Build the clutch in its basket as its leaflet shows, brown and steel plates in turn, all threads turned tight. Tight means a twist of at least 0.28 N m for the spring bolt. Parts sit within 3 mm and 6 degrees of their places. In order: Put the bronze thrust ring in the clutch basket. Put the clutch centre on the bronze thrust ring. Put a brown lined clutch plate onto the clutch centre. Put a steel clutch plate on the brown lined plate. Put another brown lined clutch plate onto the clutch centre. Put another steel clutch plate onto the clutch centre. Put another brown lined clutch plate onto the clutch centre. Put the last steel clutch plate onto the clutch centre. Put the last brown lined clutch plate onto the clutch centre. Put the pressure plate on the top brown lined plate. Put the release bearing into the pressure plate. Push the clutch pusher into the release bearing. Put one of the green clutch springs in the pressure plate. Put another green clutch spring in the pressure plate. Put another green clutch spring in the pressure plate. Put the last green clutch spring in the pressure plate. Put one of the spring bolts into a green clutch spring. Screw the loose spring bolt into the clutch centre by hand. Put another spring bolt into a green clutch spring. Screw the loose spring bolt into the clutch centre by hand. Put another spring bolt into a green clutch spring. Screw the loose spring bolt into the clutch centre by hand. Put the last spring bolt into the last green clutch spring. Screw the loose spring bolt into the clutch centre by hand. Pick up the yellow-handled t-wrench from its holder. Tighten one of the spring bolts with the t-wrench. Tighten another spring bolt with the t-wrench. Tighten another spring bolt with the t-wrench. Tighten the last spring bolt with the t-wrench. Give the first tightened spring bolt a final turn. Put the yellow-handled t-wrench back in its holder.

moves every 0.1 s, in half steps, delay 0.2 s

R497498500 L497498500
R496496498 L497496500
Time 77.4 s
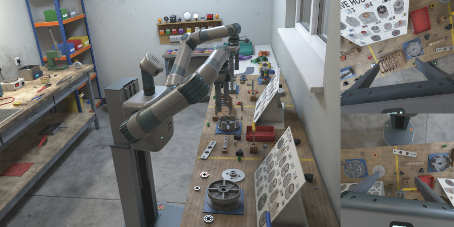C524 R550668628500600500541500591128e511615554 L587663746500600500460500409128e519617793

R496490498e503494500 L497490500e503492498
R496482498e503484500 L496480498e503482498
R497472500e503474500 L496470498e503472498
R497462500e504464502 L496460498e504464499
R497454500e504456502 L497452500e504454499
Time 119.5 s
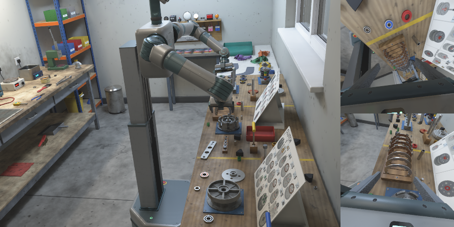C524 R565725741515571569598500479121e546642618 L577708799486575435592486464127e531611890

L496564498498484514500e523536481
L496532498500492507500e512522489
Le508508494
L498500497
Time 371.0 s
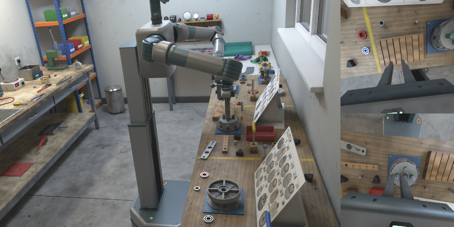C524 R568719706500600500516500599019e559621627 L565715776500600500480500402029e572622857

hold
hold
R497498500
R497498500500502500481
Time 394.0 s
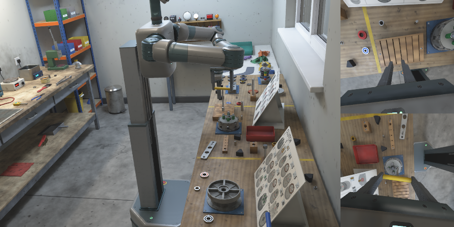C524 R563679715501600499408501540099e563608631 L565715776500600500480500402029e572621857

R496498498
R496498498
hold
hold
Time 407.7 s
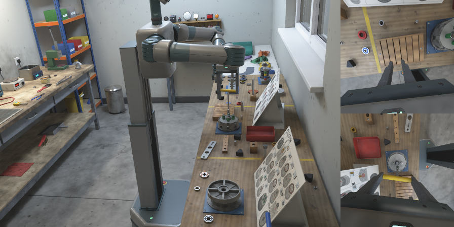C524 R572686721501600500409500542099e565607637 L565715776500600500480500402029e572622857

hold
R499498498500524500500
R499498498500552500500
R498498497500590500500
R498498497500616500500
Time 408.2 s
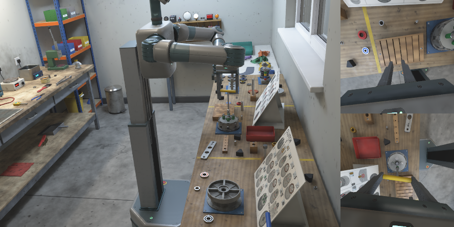C524 R572686721501600500410501544099e565608636 L565715776500600500480500402029e572622857

R498498497500634500500
R498498497500640500500
R496498498499640498500
R496498498499640498500
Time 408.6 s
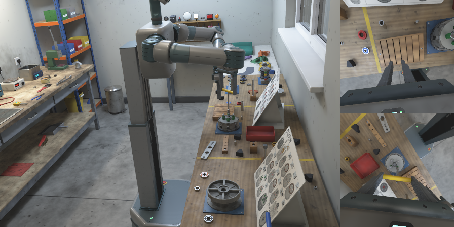C524 R572686720501600500453500588099e565611636 L565715776500600500480500402029e572622857

R496498498499640498500
R498498497500642500500
R498498497500642500500
R498498497500642500500
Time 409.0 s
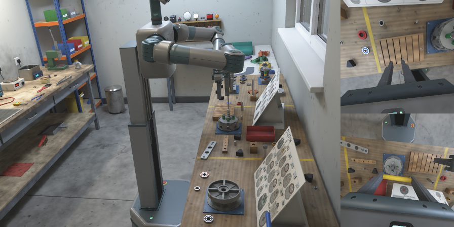C524 R572686720501600499535501594099e564615637 L565715776500600500480500402029e572622857

R496498498499642498500
R496498498499642498500
R496500498499642498500
R496500498500640500500
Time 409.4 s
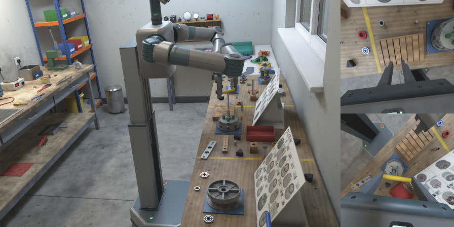C524 R572686720499600499597501524099e563621637 L565715776500600500480500402029e572622857

R496500498500640500500
R497500500500640500500
R497500500500642500500
R497500500500642500500
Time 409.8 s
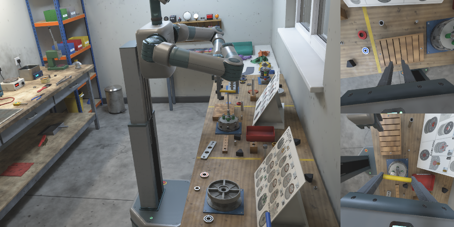C524 R572686720499600500588501452099e562625637 L565715776500600500480500402029e572622857

R497500500500642500500
R497500500500642500500
R497500500500642500500
R497500500500642500500
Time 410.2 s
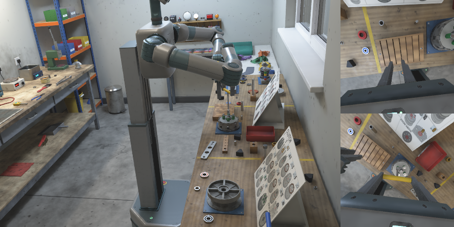C524 R572686721499600501522501402099e561631637 L565715776500600500480500402029e572622857

R497500500500640500500
R499500498500638500500e488532511
R497500500500622500500e498498501
R497500500500600500500e510464493
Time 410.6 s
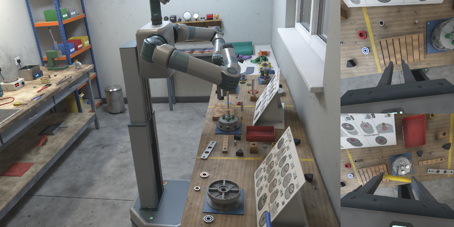C524 R572686721500600501441501419099e559638638 L565715776500600500480500402029e572622857

R497500500500564500500
Re507476493
hold
hold
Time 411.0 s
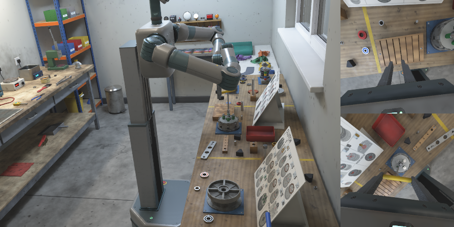C524 R572686721501600501405501468099e559635638 L565715776500600500480500402029e572622857

hold
R499500498500496500500
R499500498500488500500
R499500498500486500500
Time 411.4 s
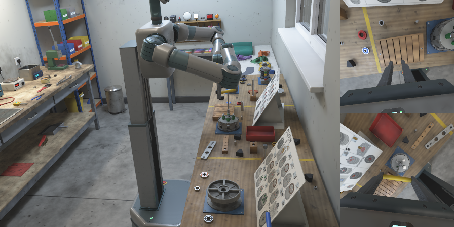C524 R572686721500600501404501471099e560634637 L565715776500600500480500402029e572622857

hold
R496500498
hold
hold
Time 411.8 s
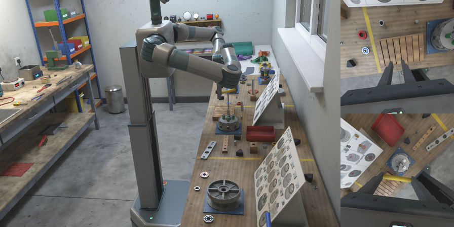C524 R572686721500600501406500466099e560633637 L565715776500600500480500402029e572622857

R497488500500496500500
R497476500500488500500
R498472497500474500500
R496478495499460498500
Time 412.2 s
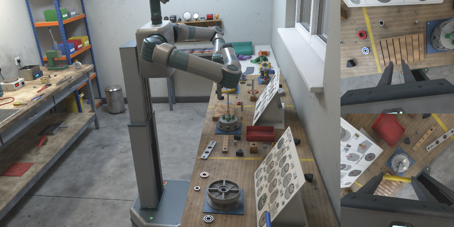C524 R572685721500600501407500463099e560632637 L565715776500600500480500402029e572622857

R495488494499452498500
R494492492500448500500e506464488
R496494491500446500500e508450484
R497492490502446499500e505452484
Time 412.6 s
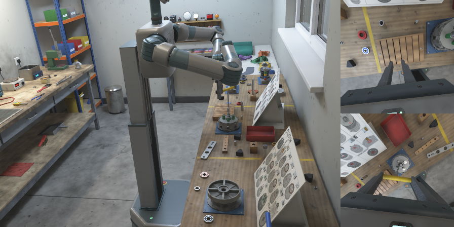C524 R572683720500600501417501444099e561629637 L565715776500600500480500402029e572622857

R496494491502444499500
R495494494500444500500
R495494494500444500500
R495494494500446500500
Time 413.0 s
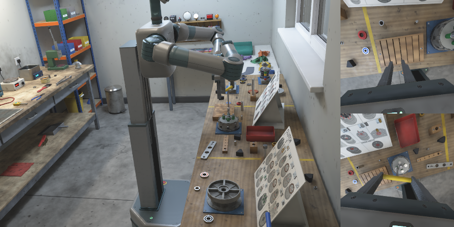C524 R572682719500600501441501420099e562622634 L565715776500600500480500402029e572621857

R494496492500446500500
R496496491500444500500
R496494491500444497500
R497494492500444497500
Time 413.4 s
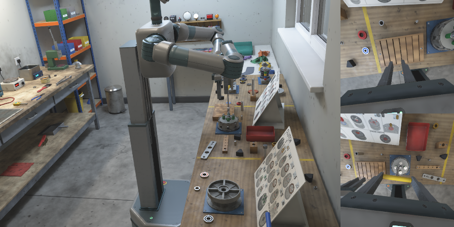C524 R571682718500600501470501404099e562620634 L565715776500600500480500402029e572621856

R497494492500444497500
R495494494500444500500
R495494494500446500500
R495494494500446500500
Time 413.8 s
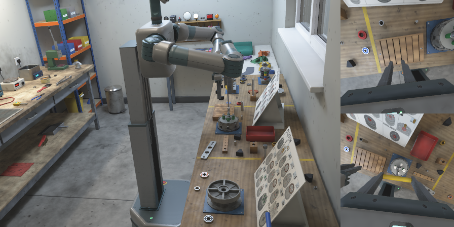C524 R571681717501600501509501400099e562618632 L565715776500600500480500402029e572621857

R496496491500444500500
R496496491500444500500
R496496491500444500500
R495494494500444500500
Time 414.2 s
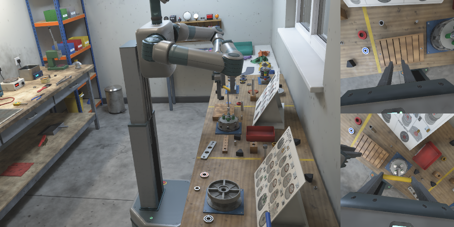C524 R571681716500600501537501407099e562617631 L565715776500600500480500402029e572621857

R495494494499444498500
R495494494500444497500e500484493
R496494491502446499500
R496494491500444500500
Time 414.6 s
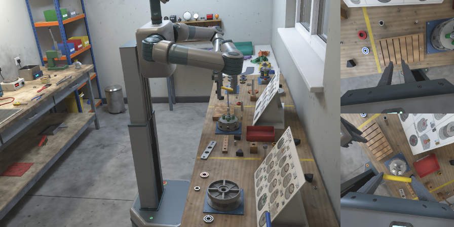C524 R571680715500600500566500425099e562615630 L565715776500600500480500402029e572621857

R495494489500434500500
R496494491499422498500
R495492489499410498500
R495492489499400498500
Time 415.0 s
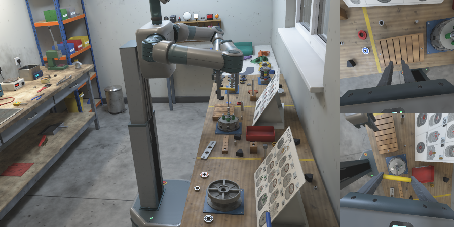C524 R570680713500600501589500454099e561612629 L565715776500600500480500402029e572622857

R493492487500390500500
R494492485500382500500
R496490484500378500500e495474486
R496490484499376498500
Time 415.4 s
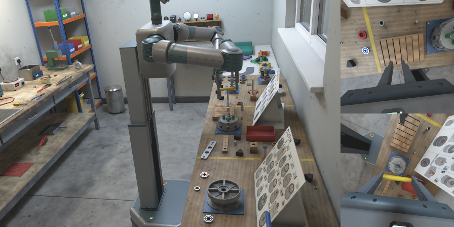C524 R570678711501600501597499523099e561609627 L565715776500600500480500402029e572622857

R494492485499376498500
R494492485499376498500
R494492485499376498500
R494492485499376498500
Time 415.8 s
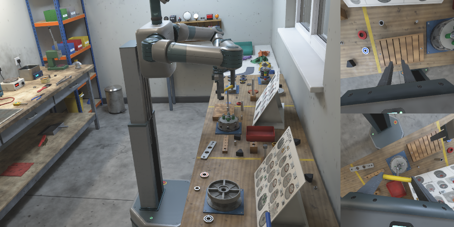C524 R569677709501600501563499577099e560606625 L565715776500600500480500402029e572622857

R492494486499376498500
R493496487499376498500
R495500489499378498500e496486495
R497504492499380498500e498488497
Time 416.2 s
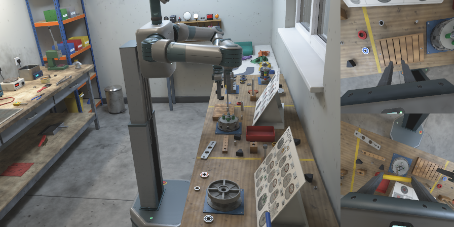C524 R569677707501600501493499600099e559604623 L565715776500600500480500402029e572622857

R496510495499388498500e499492498
R496512498499400498500
R496512498499424498500
R499506498499448498500
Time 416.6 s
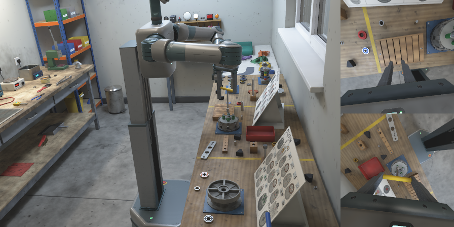C524 R569678706501600501430500572099e559602621 L565715776500600500480500402029e572622857

R499502498500472500500
hold
hold
R496498498
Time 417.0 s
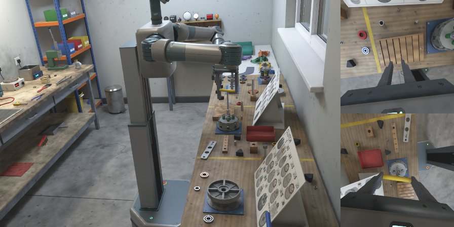C524 R569680706501600501412501547099e559602622 L565715776500600500480500402029e572622857

hold
hold
hold
R497498500
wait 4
R497508500500498500500
R497518500
R497524500
